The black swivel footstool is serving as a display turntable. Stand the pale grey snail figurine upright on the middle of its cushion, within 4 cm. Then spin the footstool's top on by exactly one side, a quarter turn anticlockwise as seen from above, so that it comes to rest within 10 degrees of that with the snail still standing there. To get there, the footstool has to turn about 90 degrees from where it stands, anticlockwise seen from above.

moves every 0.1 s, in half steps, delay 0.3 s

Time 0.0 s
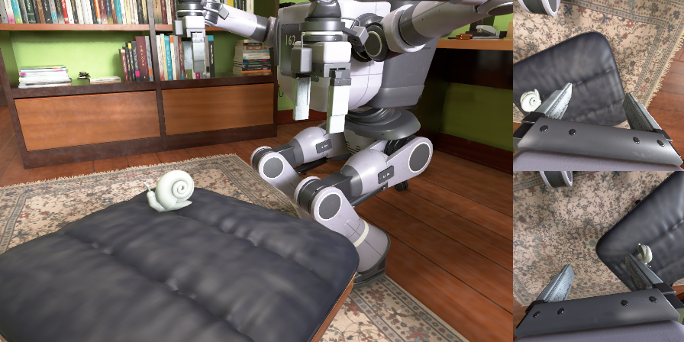C521 R456521496500600500541500409094e456479567 L524535397500600501541500409094e595479402

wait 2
L501502498500498500500
L503506495502494501500
L506508489503490504500
L509512487504488505500e516518500
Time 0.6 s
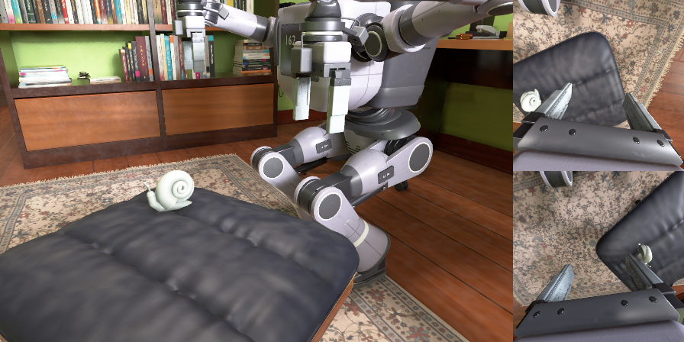C521 R456521496500600500541500409094e456479567 L524535397500600501541500409094e595479402

L509518487506486506500e518520501
L508522486506482506500e519528499
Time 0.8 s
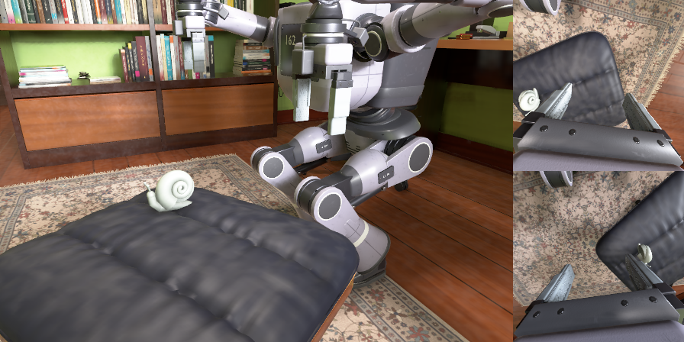C521 R456521496500600500541500409094e456479567 L524536396500600501543501410094e596479402

L508528486508480507500e517536498
L506534489510480507500e517542498
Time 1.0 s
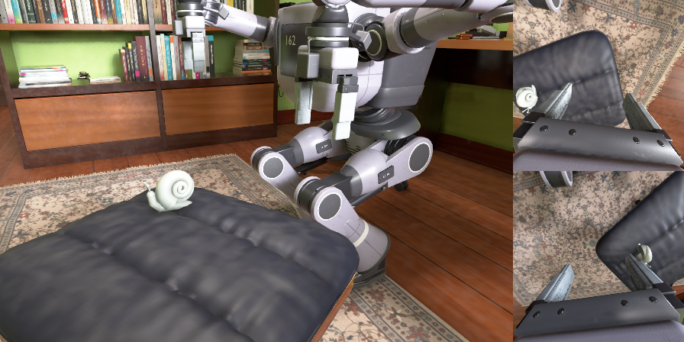C521 R456521496500600500541500409094e456479567 L525538394497600504549505413094e598483402

L501540494512480507500e511548497
L495544497514480508500e506554497
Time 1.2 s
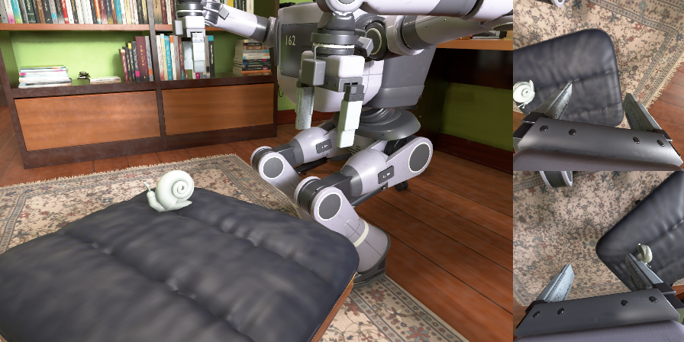C521 R456520496500600500541500409094e456479567 L526541393494600506555508417094e600487402

L486550504514480508500e500560496
L475552512514482508500e493562496
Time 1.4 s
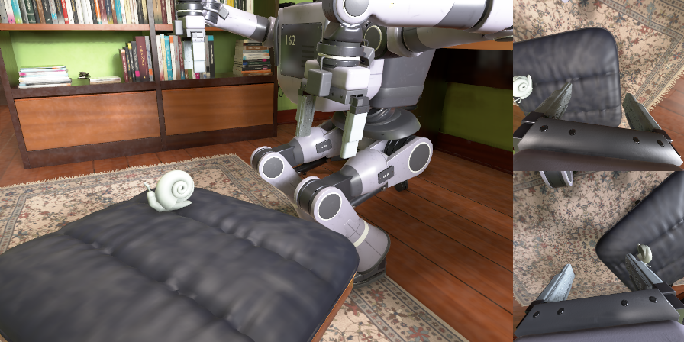C521 R456520496500600500541500409094e456479567 L526544392492599509559512421094e601489402

L468556521515484506500e486562497
L454554530517486507500e471562496
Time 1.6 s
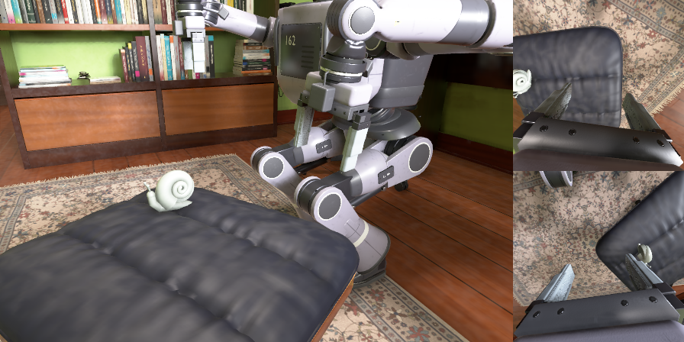C521 R456521496500600500541500409094e456479567 L525549392488598514565518426094e602495402

L444552540516490504500e463562496
L433546548514494503500e452556497
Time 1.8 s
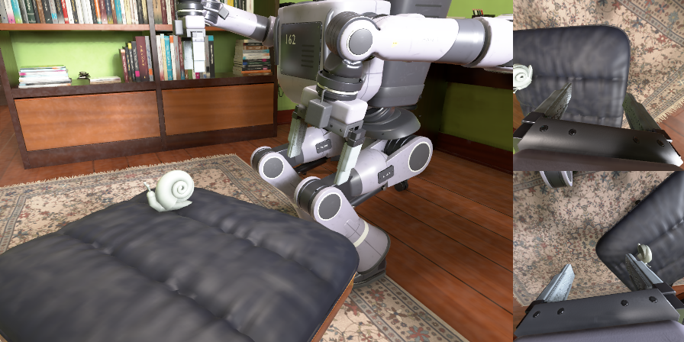C521 R456520496500600500541500409094e456479567 L522555394484597518569524432094e602502401

L426542558512498504500e440548497
L419534566510502503500e430540499
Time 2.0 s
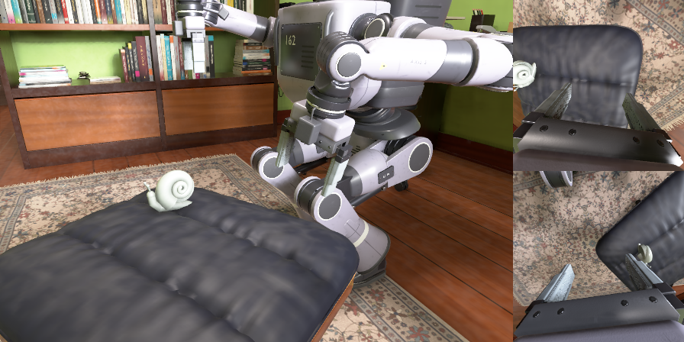C521 R456520496500600500541500409094e456479567 L515562399481595525572531438094e596512401

L416524568505506503500e423530499
L414516572502508501500e415522502
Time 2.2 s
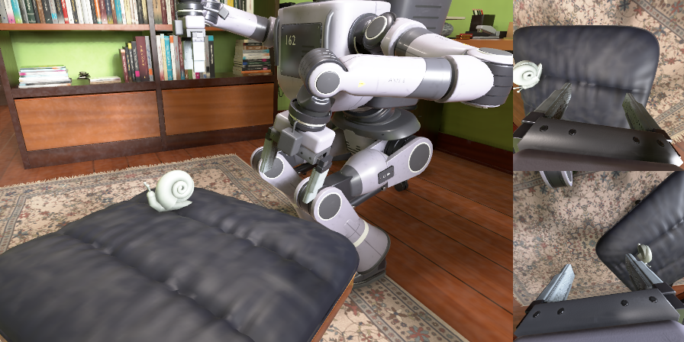C521 R456520496500600500541500409094e456479567 L509566403480594528572533439094e593515400

L417508574497508501500e414508504
L420502573493510501500e413494505
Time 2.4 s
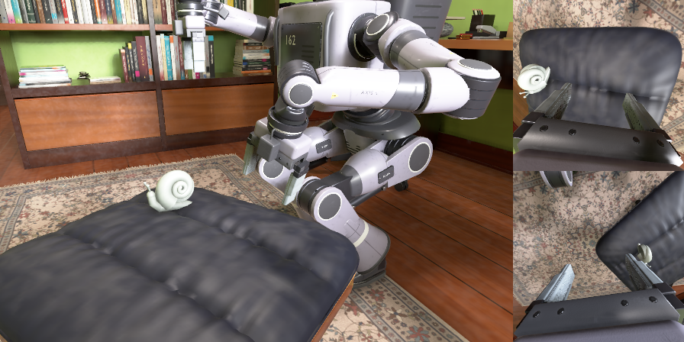C521 R456520496500600500541500409094e456479567 L500569411480593531571536439094e586520400

L425496568488512501500e411484509
L430492562484512500500e414476513
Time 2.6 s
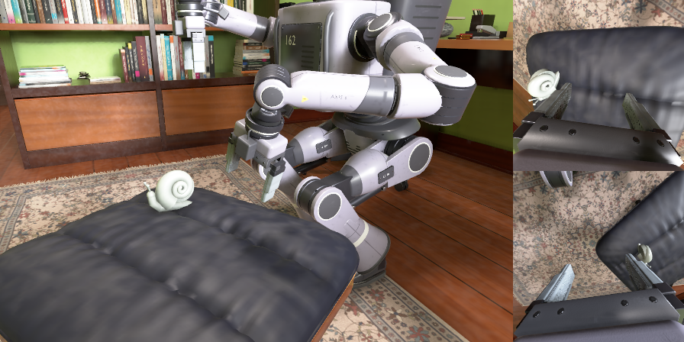C521 R456521496500600500541500409094e456479567 L491570419481593532569536437094e576522400

L437486554480512503500e419468515
L441484546478512504500e425460517
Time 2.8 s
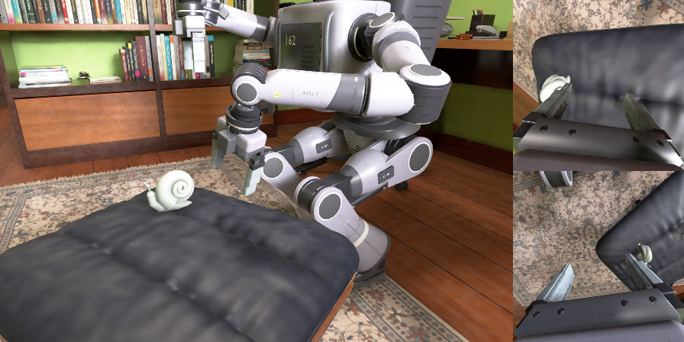C521 R456521496500600500541500409094e456479567 L482570426482594530566534433094e567522401

L447482540478510504500e431456519
L454480530478508504500e438456521
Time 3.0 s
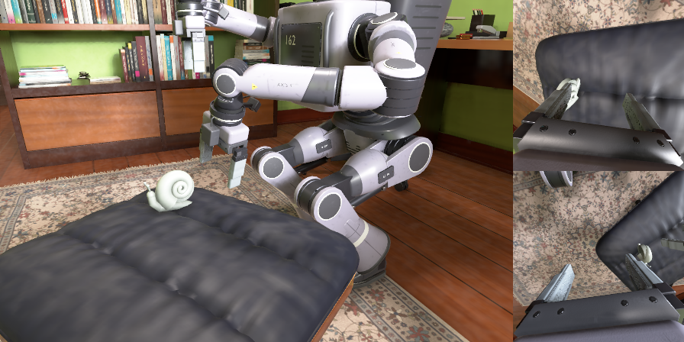C521 R456520496500600500541500409094e456479567 L475569433483596524563529428094e557519402

L459478521475506505500e447452522
L463478514477506506500e457452520
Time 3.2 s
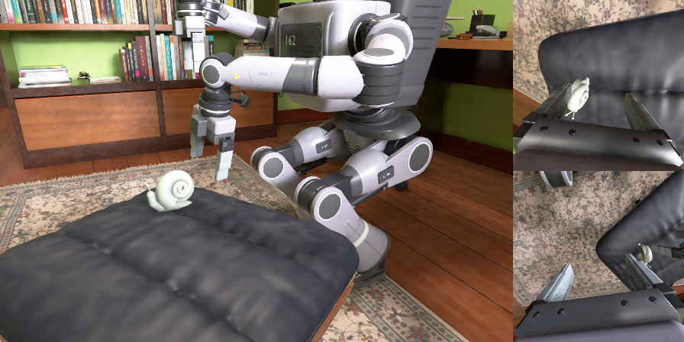C521 R456521496500600500541500409094e456479567 L469568437483597516559523423094e549515404

L467478510478506506500e462454520
L473480504479504505500e467460519
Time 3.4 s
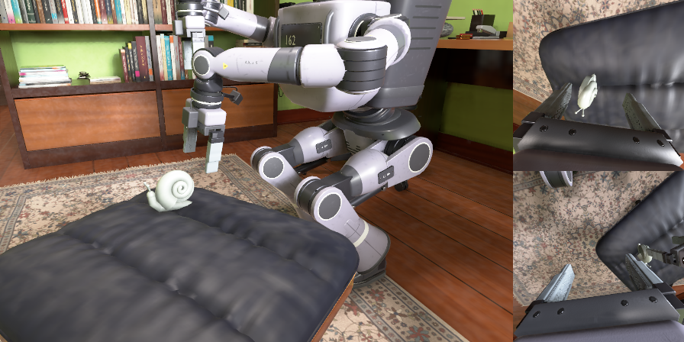C521 R456520496500600500541500409094e456479567 L464565440482598508557517420094e542510406

L479480500482502504500e474468518
L482482499486502504500e481474515
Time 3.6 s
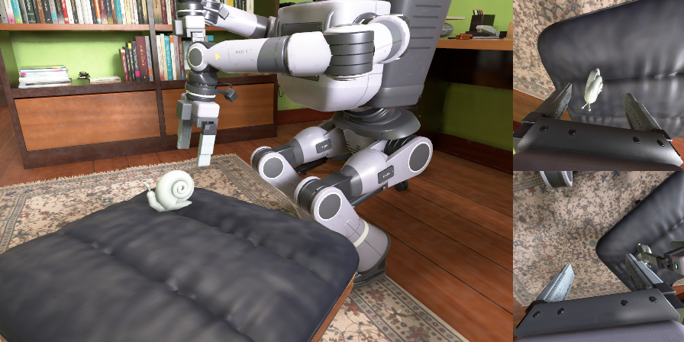C521 R456520496500600500541500409094e456479567 L460563442480598500555511417094e537505408

L487488500489502503500e487478511
L491492500492500502500e491484509
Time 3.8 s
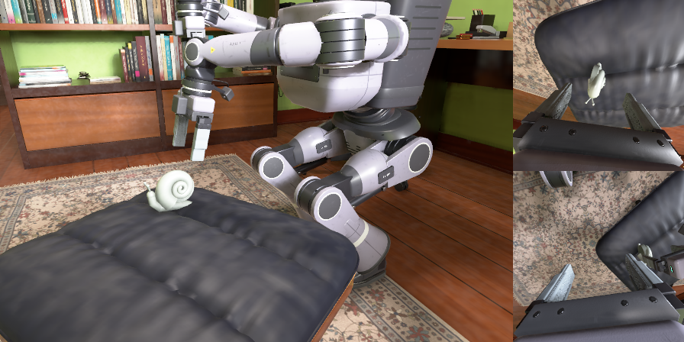C521 R456520496500600500541500409094e456480567 L457561442479597493554505416094e533501410

L496494500
hold
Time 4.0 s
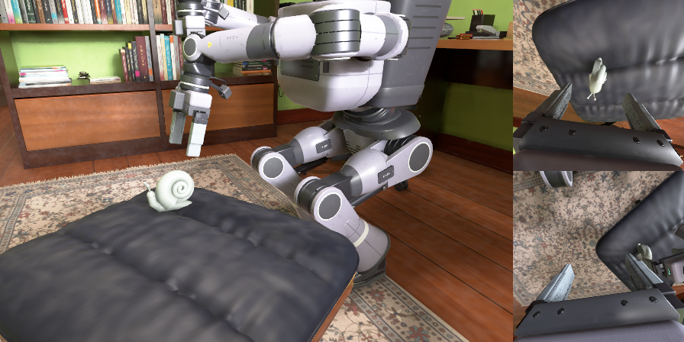C521 R456521496500600500541500409094e456479567 L456559442477597488553502415094e531498412

hold
L495526497500500500496
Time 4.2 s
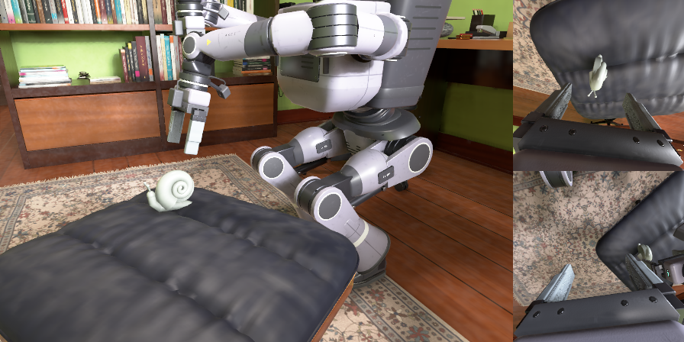C521 R456521496500600500541500409094e456480567 L455558442477596486553500415094e530496413

L487554495500500500490
L483572493
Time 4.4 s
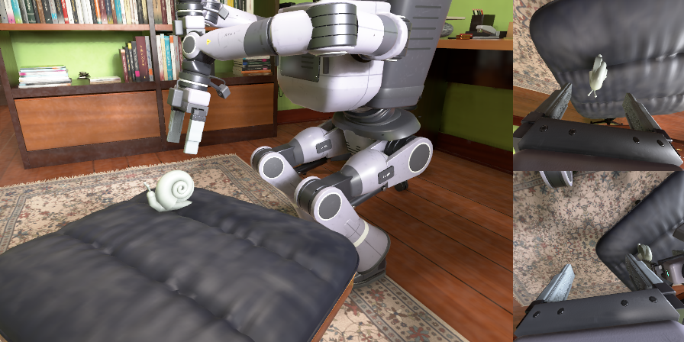C521 R456520496500600500541500409094e456479567 L455558442477596486553500415094e530496413

L481576492500500500484
L482576491e488534514
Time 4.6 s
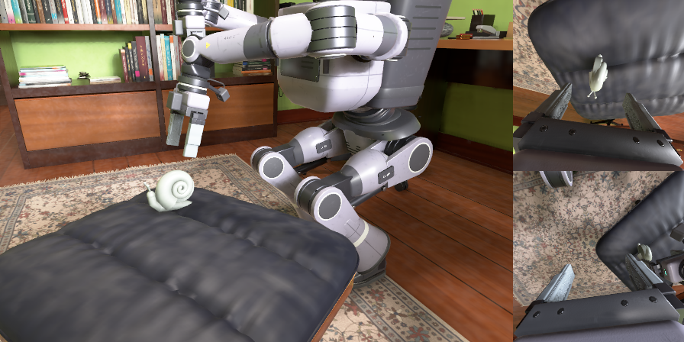C521 R456520496500600500541500409094e456479567 L454562441477596486553500415094e530497413

L482568491499500502496e484530517
L487554491
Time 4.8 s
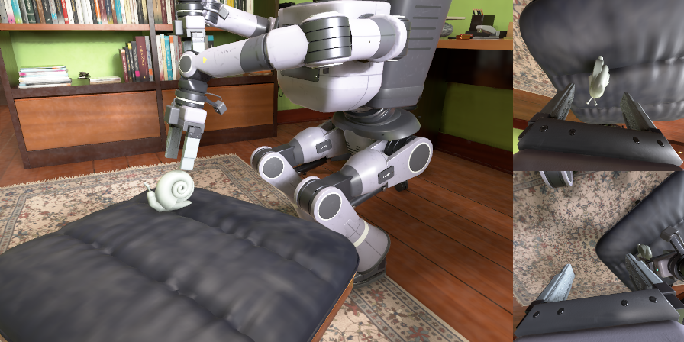C521 R456520496500600500541500409094e456479567 L452570441477596486553500415078e528501414

L492542493500500500494
L494528494
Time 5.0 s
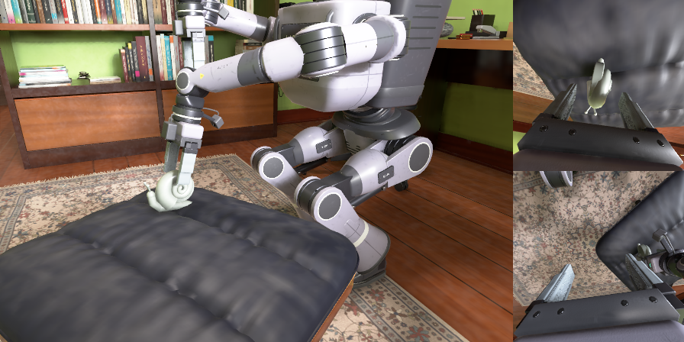C521 R456520496500600500541500409094e456479567 L450578440477596486553500415074e526505416

L493520496
L496512498
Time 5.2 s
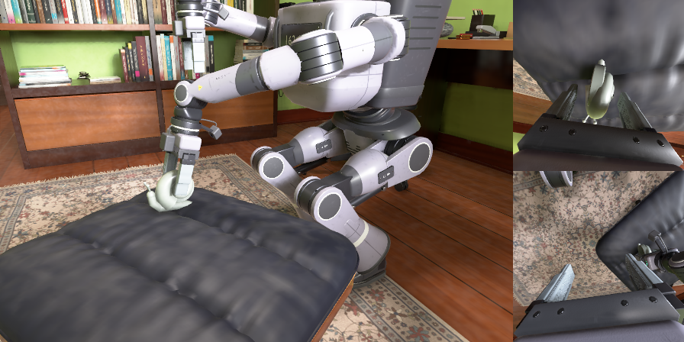C521 R456521496500600500541500409094e456479567 L449584439477596486553500415068e525508418

hold
L500500500
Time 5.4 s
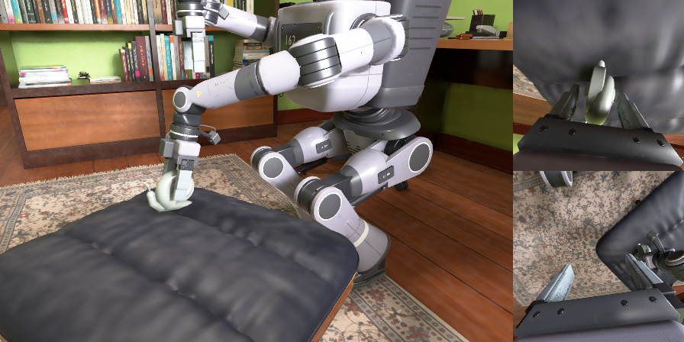C521 R456520496500600500541500409094e456479567 L448586438477596486553500415068e524510418

L500500500500500500460
L500500500500500500460
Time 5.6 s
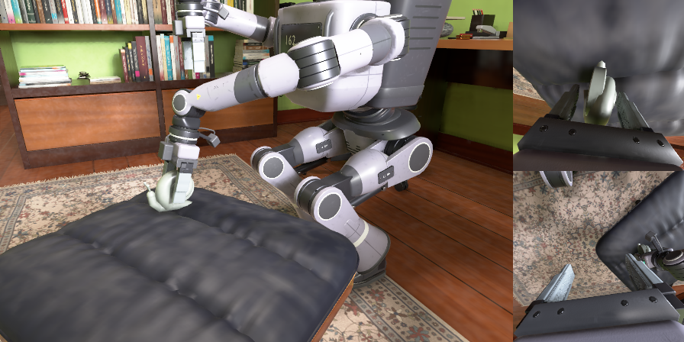C521 R456520496500600500541500409094e456479567 L448587438477596486553500415068e524511419

L500500500500500500460
hold
L500500500500500500460
L500500500500500500490
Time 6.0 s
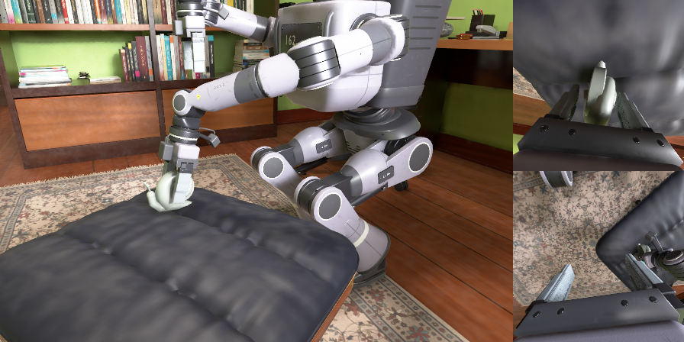C521 R456520496500600500541500409094e456479567 L448587438477596486553500415061e524511419

L500500500500500500490
L500500500500500500490
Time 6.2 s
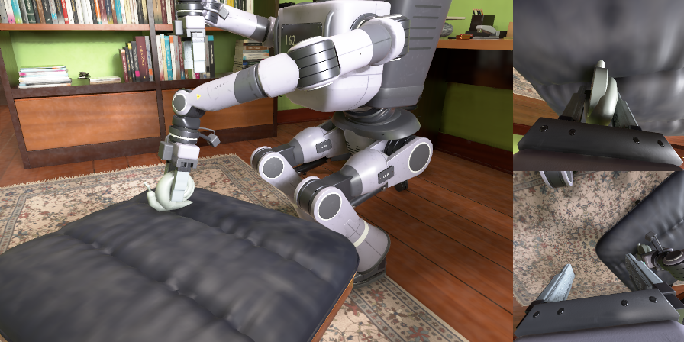C521 R456521496500600500541500409094e456479567 L448587438477596485553500415045e524511419

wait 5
L501476498500510500500
L501456494501520498500
L502454483499526497500
L506472472500530496500
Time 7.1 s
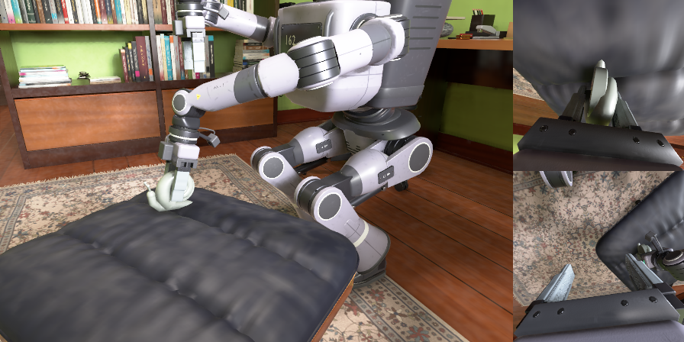C521 R456521496500600500541500409094e456479567 L448587438477596485552500415045e525510418

L507484463500534496500
L508492459500534496500
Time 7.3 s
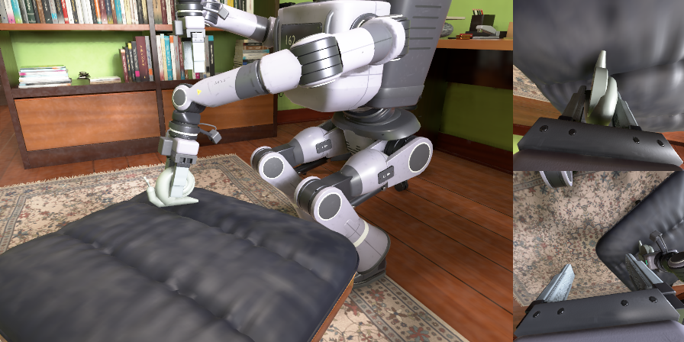C521 R456521496500600500541500409094e456479567 L448583437476596487547500412045e525509417

L508498459498534495500e517494486
L508500459498534495500e512494491
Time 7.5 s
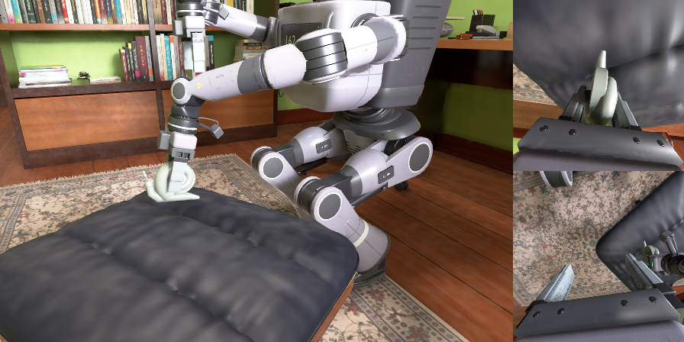C521 R456521496500600500541500409094e456479567 L449579434477597491534499406045e528507414

L507498461500534496500
L509498462500534496500
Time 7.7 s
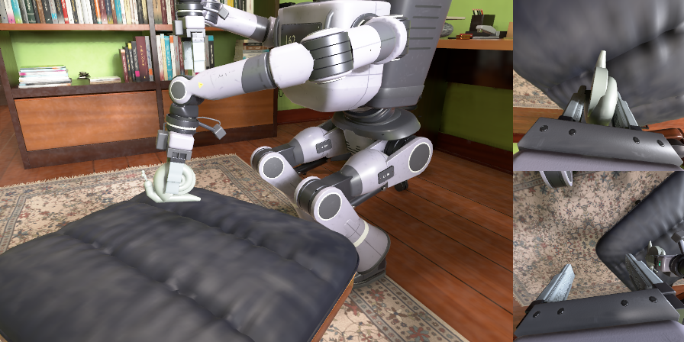C521 R456521496500600500541500409094e456479567 L450579430477597493524499403045e530507414

L510500460498534495500
L508496459498534495500
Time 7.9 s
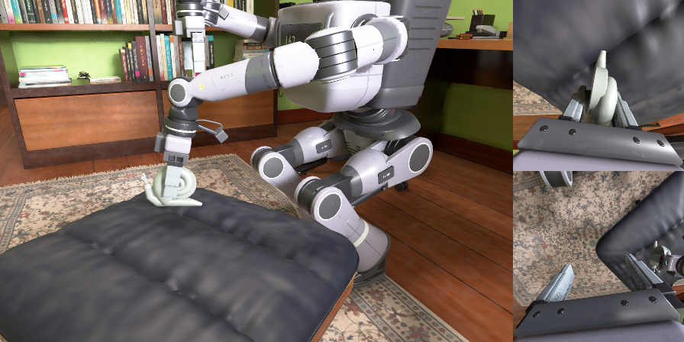C521 R456520496500600500541500409094e456479567 L450579426478598495511498401045e531506412

L508496459500534496500
L510498460500534496500
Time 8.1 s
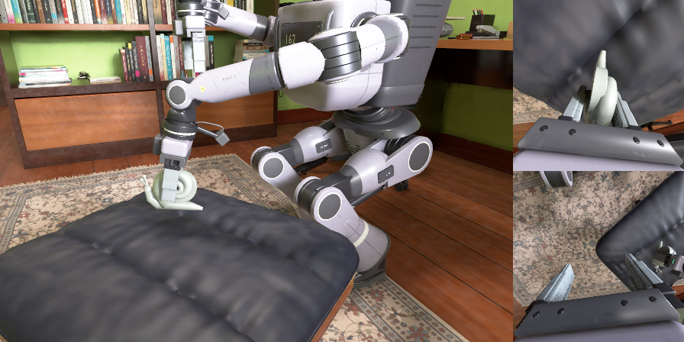C521 R456521496500600500541500409094e456479567 L452580421480598499495498400045e533507411

L510498460500534496500
L510498460497534496500
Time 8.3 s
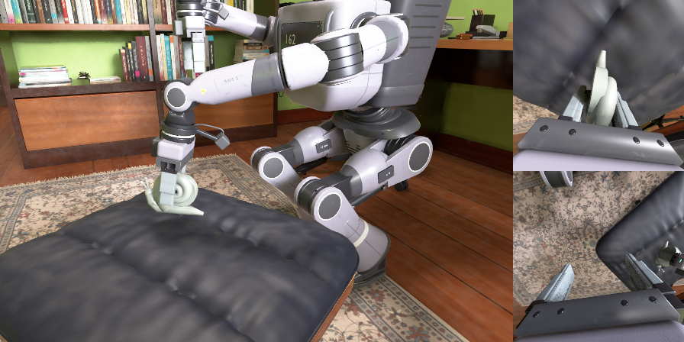C521 R456521496500600500541500409094e456479567 L452579417481598500486498401045e533507411

L509500462497534496500
L507504465500530496500
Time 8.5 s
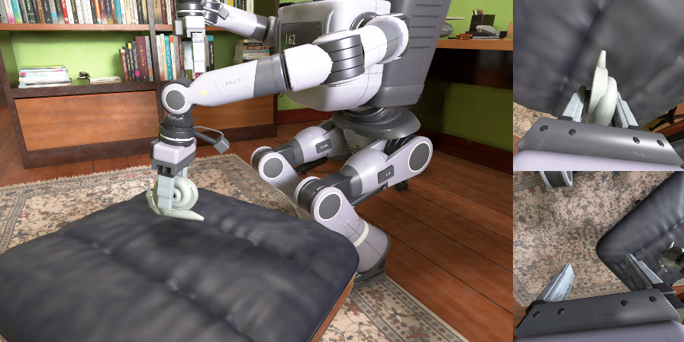C521 R456521496500600500541500409094e456479567 L454579413483599503473499404045e533508411

L506512476500524496500
L506518485499518497500
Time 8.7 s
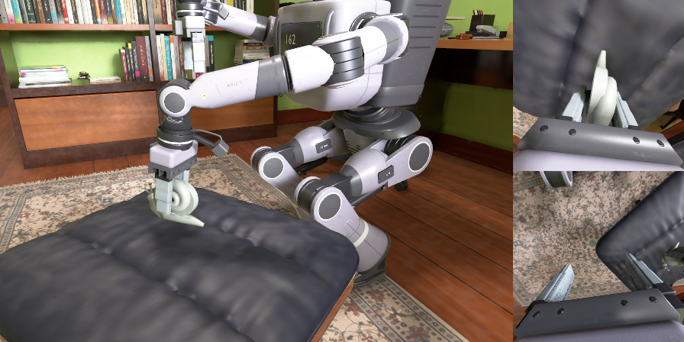C521 R456521496500600500541500409094e456479567 L455579408485599505461499408045e533509411

L503512495498510499500
hold
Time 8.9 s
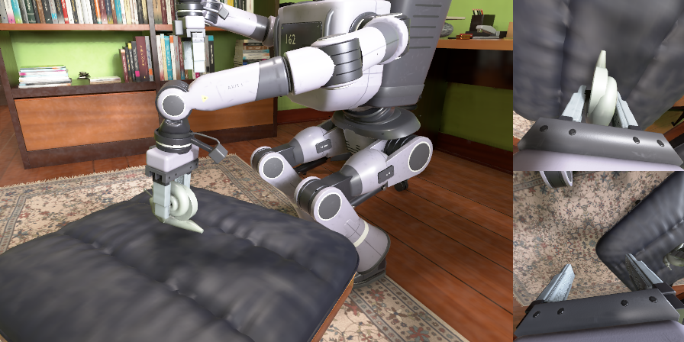C521 R456521496500600500541500409094e456479567 L455580405488599507451500413045e532509412

hold
hold
